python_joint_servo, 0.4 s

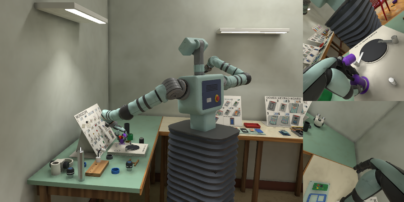R joints -49 82 81 119 128 -93 37, 303 -478 424, 0 0 -100, 100 6 0, 81, tips 13 -10 103, 18 89 104, 3 90 105. L joints 51 39 -45 54 134 -117 -72, 466 251 47, -7 2 -100, 61 79 -3, 18, tips 12 -25 104, 20 -56 105, 5 -56 105. Torso joints 278. Base. Camera -829 1377 631, 66 -73 -17, -74 -67 2
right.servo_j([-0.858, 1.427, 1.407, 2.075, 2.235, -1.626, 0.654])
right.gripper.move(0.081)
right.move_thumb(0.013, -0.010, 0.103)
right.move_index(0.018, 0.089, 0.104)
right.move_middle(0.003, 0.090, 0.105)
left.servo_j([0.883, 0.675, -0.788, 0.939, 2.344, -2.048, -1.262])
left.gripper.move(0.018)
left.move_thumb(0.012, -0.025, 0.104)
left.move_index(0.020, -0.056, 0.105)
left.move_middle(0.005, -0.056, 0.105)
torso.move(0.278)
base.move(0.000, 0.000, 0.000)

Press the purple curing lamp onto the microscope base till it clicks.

right.servo_j([-0.858, 1.430, 1.405, 2.074, 2.235, -1.625, 0.655])
left.servo_j([0.883, 0.666, -0.786, 0.917, 2.334, -2.046, -1.278])
left.gripper.move(0.003)
left.move_thumb(0.016, -0.055, 0.090)
left.move_index(0.018, -0.039, 0.099)
left.move_middle(0.005, -0.041, 0.098)
